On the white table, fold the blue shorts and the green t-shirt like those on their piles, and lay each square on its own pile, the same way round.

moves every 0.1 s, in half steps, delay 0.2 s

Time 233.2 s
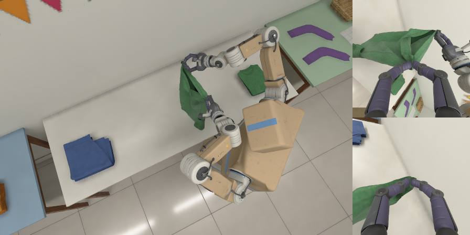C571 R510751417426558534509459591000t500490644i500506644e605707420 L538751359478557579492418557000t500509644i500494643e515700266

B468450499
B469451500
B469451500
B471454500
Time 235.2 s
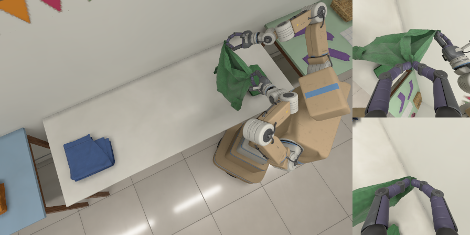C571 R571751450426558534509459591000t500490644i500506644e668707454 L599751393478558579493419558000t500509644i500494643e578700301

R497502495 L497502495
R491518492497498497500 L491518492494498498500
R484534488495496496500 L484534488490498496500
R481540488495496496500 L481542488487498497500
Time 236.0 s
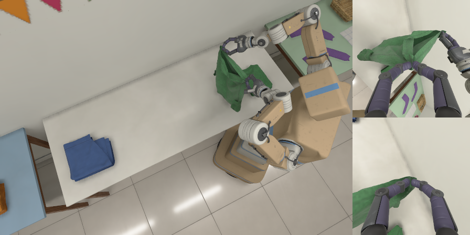C571 R566762448427562529505463593000t500490644i500506644e663711455 L593761390477566572489425565000t500509644i500494643e575703302

R481542488494496495500 L481542488488498495500
R481542488494496495500 L481540488487498497500
R481540488494496498500 L481540488487496497500
R481538488494496498500 L481540488487496497500
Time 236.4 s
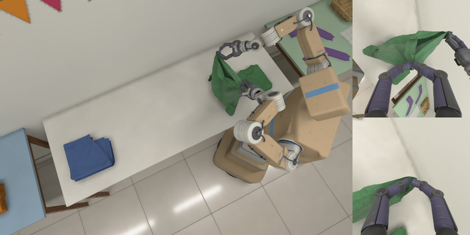C571 R561771446429566524501466594000t500490644i500506644e658715455 L589771388479573565485432572000t500509644i500494643e571708303

R482540487495496496500 L481540488487496497500
R482540487494498495500 L481540488488498495500
R484536488495498496500 L484536488490498496500
R490520494 L492520491494498498500
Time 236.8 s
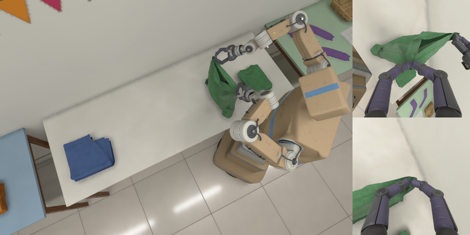C571 R557781444431569520497470595000t500490644i500506644e653720455 L584781386479580557481440577000t500509644i500494643e568712305

R500504497500498500500
hold
hold
L501498498
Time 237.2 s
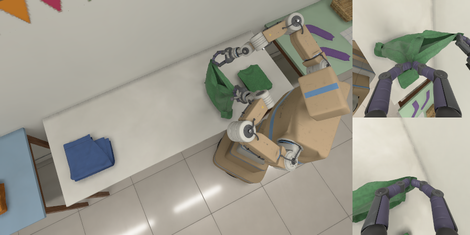C571 R555785443431571518496472596000t500490644i500506644e650723455 L582785385480582554479443579000t500509644i500494643e567715306

R500496497
R500496497 L500498500
R498496499 L500498500
hold
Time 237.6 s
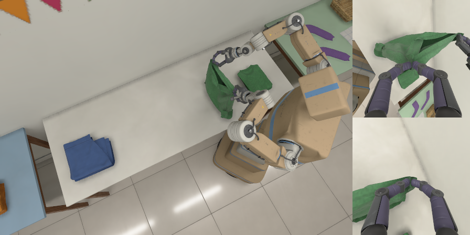C571 R555785443431571518496472596000t500490644i500506644e650723455 L582785385480582554479443579000t500509644i500494643e567715306

hold
hold
hold
hold
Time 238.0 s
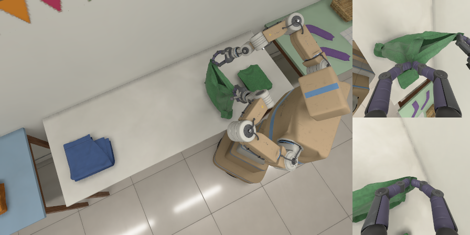C571 R554785443431571518496472596000t500490644i500506644e650723455 L582785385480582554479443579000t500509644i500494643e567716306

hold
hold
B503504500
B510514500
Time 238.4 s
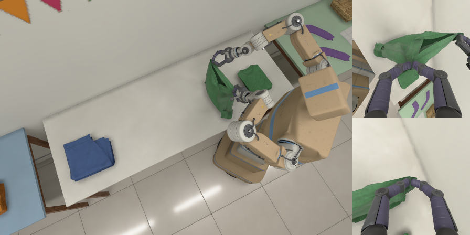C571 R554785443431571518496472596000t500490644i500506644e650723455 L582785385480582554479443579000t500509644i500494643e567716306

R498498496 B518526500
B525536500
L494498492 B530544500
B532548500
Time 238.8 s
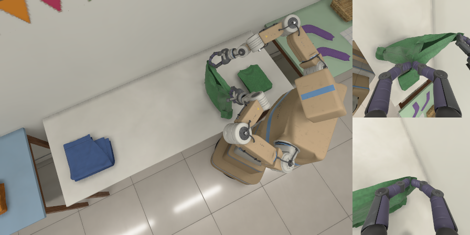C571 R547785439431570517496472596000t500490644i500506644e643724451 L574785382480582553479443580000t500509644i500494643e560716302

B531546500
B529542500
B523533500
B515521500
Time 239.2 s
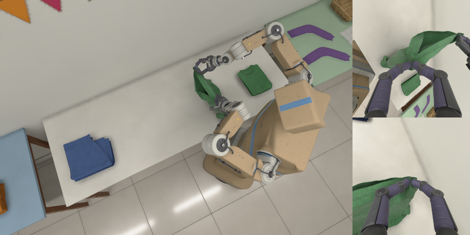C571 R524785428431571518496472596000t500490644i500506644e623724441 L552785370480582554479443579000t500509644i500494643e539716292

B507510500
hold
hold
hold
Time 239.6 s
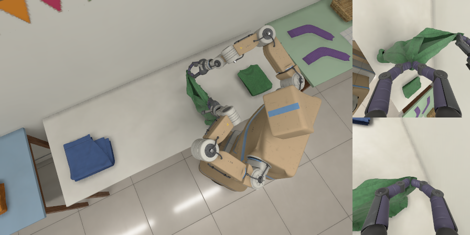C571 R516785424432571518496472596000t500490644i500506644e612723436 L543785366480582554479443579000t500509644i500494643e528715287

hold
L495498496500500500500
hold
hold
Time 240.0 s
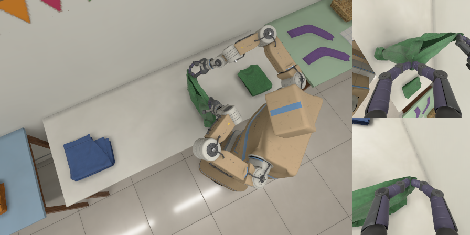C571 R516785424431571518496472596000t500490644i500506644e612723436 L544785366480582554479443579000t500509644i500494643e528716287

hold
hold
hold
hold
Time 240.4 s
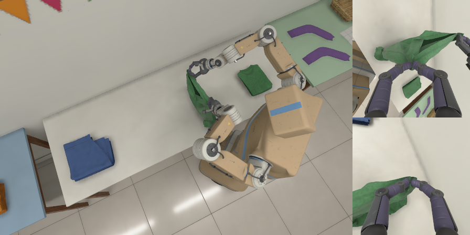C571 R516785424431571518496472596000t500490644i500506644e612723436 L544785366480582554480443580000t500509644i500494643e528715287

hold
R497526495497500500500 L497526495493498499500
R492554493496498499500 L491554495487496497500
R488566495494498498500 L488564495486496495500
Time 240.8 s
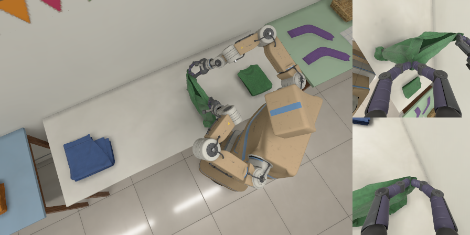C571 R516786424431570517496472596000t500490644i500506644e612723436 L544786366480582553479443580000t500509644i500494643e528716287

R488562495496498499500 L488562495484496497500
R491564492494498500500 L491564492484494497500
R491562492494498500500 L491562492486494498500
R491564492493498499500 L490564494486496498500
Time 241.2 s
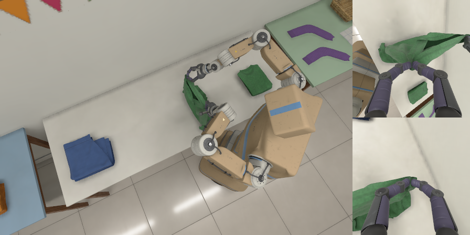C571 R513800423432572514494476597000t500490644i500506644e608731437 L541800365481589542475454585000t500509644i500494643e527722292

R490562494494496498500 L490562494484496497500
R490564494496496499500 L490564494484494497500
R491562492494498500500 L490564494486494498500
R491564492494498500500 L490564494487496497500
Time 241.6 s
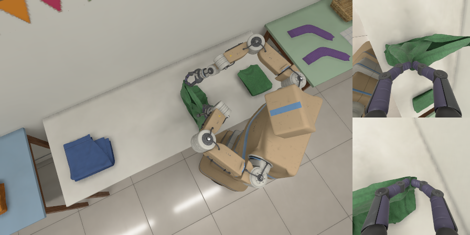C571 R511815422433574509492481598000t500490644i500506644e605741437 L538815364482593531471465589000t500509644i500494643e527730298

R491558492496498499500 L490558494487496497500
R495534493 L494534495491496498500
R501510496
R503498497499500502500
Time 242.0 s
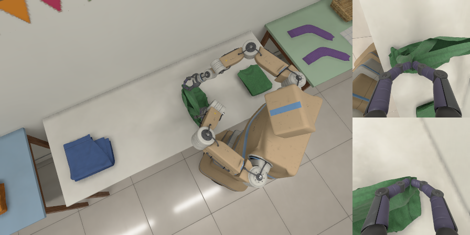C571 R508829421434575505490484598000t500490644i500506644e602750435 L536829363483596520467475591000t500509644i500494643e528739304

L503496497
R501496498
hold
hold
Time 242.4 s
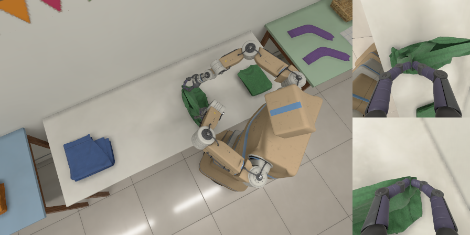C571 R508829421433574505491485598000t500490644i500506644e602752435 L536829363483597520466475591000t500509644i500494643e528740304

B503503500
B509512500
B517523500
B524534501
B530542501
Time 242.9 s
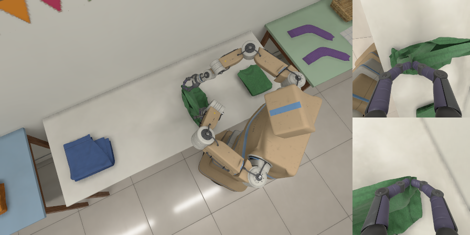C571 R507829420433574505491485598000t500490644i500506644e600752434 L534829362483597520467475591000t500509644i500494643e526740303

B534547500
B535548500
B534546501
B531543501
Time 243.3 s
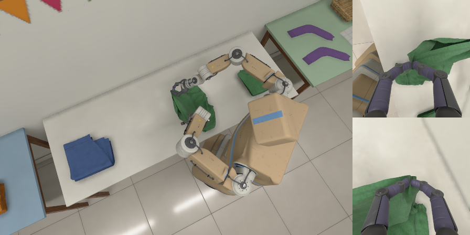C571 R486829410433574505490485598000t500490644i500506644e580752425 L513829352483597520466475591000t500509644i500494643e506740294

B525535501
B518525501
B510513500
hold
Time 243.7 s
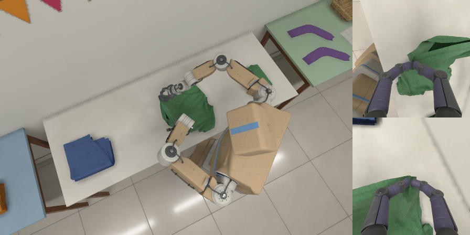C571 R465829400433574505490485598000t500490644i500506644e560751416 L493829343483597520466475591000t500509644i500494643e487740285

hold
hold
hold
hold
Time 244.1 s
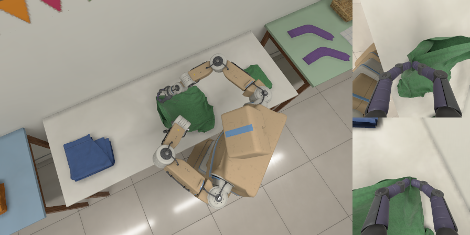C571 R463829399433574505490485598000t500490644i500506644e557751414 L491829342483596520466475591000t500509644i500494643e483739283

hold
hold
R504500498 L504500498
R500522497497500500500 L500522497497498500500
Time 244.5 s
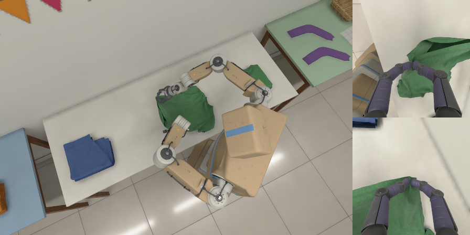C571 R462829399433574505490485598000t500490644i500506644e556752414 L490829341483597520466475591000t500509644i500494643e483740283

R497548495497498500500 L497548495494496500500
R495558496497498500500 L494560495493496499500
R497560495494498500500 L495560493493496499500
R497558495494498500500 L495560493494496500500
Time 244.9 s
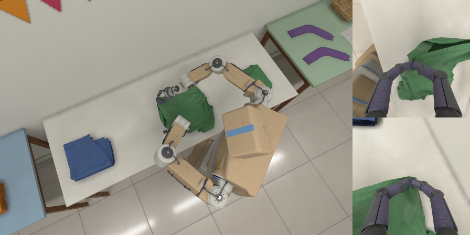C571 R462835399433574503490486599000t500490644i500506644e555755413 L490834341483597517465477591000t500509644i500494643e483743285

R497558495496498502500 L497558495494496500500
R497558495494498500500e485544471 L495558493494496500500
R497560495e485542466 L497560495494496500500
R497558495496498502500 L495560493494496500500
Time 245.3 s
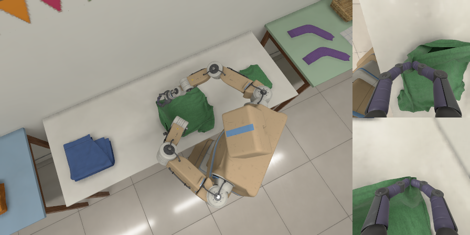C571 R461848398433575499488490599000t500490644i500506644e554765410 L488848340483598512462483591000t500509644i500494643e486753288

R497558495494498500500 L495560496494496500500
R497558495494498500500 L495558496494496500500e525560511
R497556495 L497554495494496500500e526566507
R498532496499500502500 L498534493e517542505
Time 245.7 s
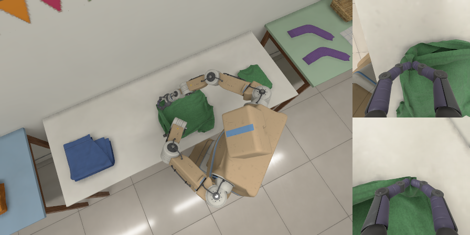C571 R459862397434575495487494599000t500490644i500506644e552775403 L487862340483598506459487590000t500509644i500494643e490762292

R503508497 Le506516502
L501498496500500500500
hold
L501496498
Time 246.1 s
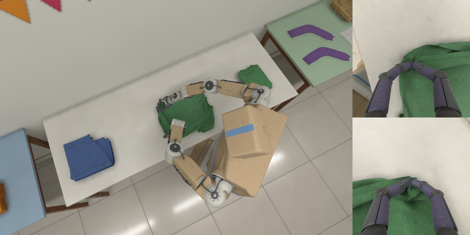C571 R458870397433574493486496599000t500490644i500506644e551783396 L486870339483598503458490590000t500509644i500494643e493771292

hold
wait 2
R504494495 L501496496
L502496494
R505494497
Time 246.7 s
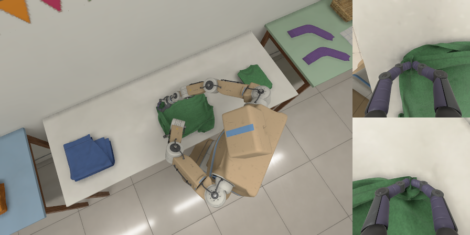C571 R459870397433574494486496599000t500490644i500506644e551783396 L486870339483599503458490590000t500509644i500494643e493771293

hold
hold
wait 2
Rt500517491i500476486 Lt500483492i500522487
Rt500504497i500493495 Lt500497497i500506496
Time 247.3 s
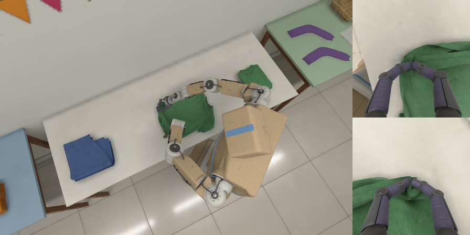C571 R459870397433574494486496599000t500490644i500506644e551783397 L486870339483599503458490590000t500509644i500494643e493771292

Rt500487501i500514502 Lt500513501i500485502
Rt500482502i500522503 Lt500519502i500478503
Rt500480502i500525503 Lt500520503i500474504
Rt500490501i500515502 Lt500511501i500485502
Ri500506500 Lt500503500i500494501
hold
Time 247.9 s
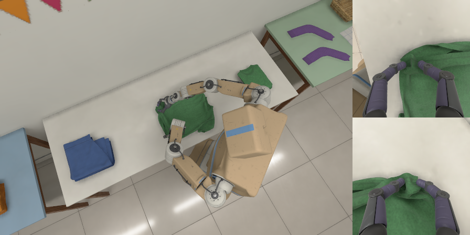C571 R459870397433574494486496599032t500474646i500523646e551783397 L486870339483599503458490590032t500526646i500477646e493771292

Rt500501500i500499500 Li500501500
Lt500496499i500507498
Lt500492498i500512497
hold
Lt500503501i500496501
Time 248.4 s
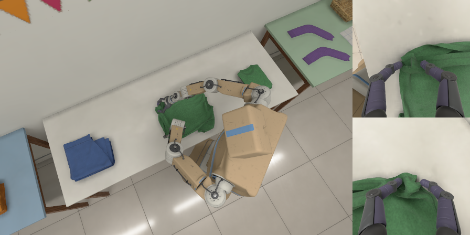C571 R459870397433574494486496599040t500471646i500528646e551783397 L487870339483599503458490590036t500527645i500474646e493771292

hold
Li500491502
hold
hold
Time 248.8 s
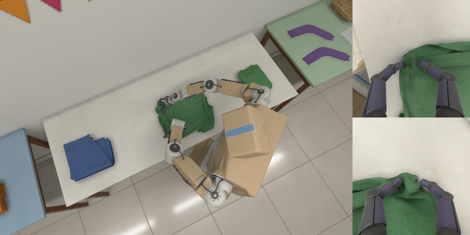C571 R459870397433574494486496599040t500471646i500528646e551783397 L486870339483599503458490590036t500528646i500475646e493771292

hold
R507480498 L503482497
R514452499 L504456498
R518432500 L506434500
R521430500 L508430499
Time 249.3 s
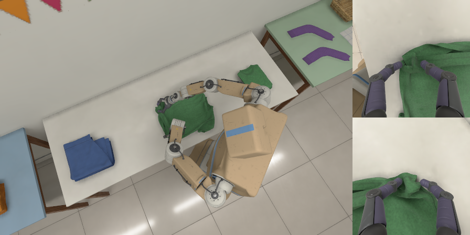C571 R459869397433574494486496599040t500471646i500528646e551782398 L487869339483599503458490590040t500529646i500472646e492770292

R518434497497504497500 L506438500
R514452496494512495500 L506456500503500497500
R511464496491520495500 L506466500504500495500
R508466497490522494500 L504466501504500495500
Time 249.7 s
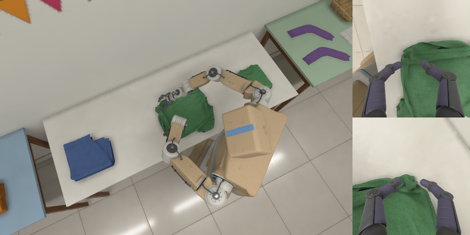C571 R463855397433574494488497599040t500471646i500528646e555769410 L488855340483598503458490590040t500529646i500472646e489762291

R508466497490522494500 L504468501504500495500
R511468496491522495500 L504468501505500497500
R511468496491520495500 L504468501505500497500
R511466496491520492500 L506468500504502495500
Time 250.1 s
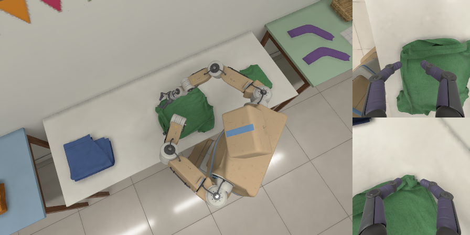C571 R465848397436577499503504600040t500471646i500528646e555764412 L489848340486599506457488590040t500529646i500472646e487757289

R508466497491522492500 L506468500504502495500
R508468497491522495500 L504468501505500497500e492472493
R510468495491522495500 L504468501504500495500e494466495
R511466496490522494500 L506468500504500495500
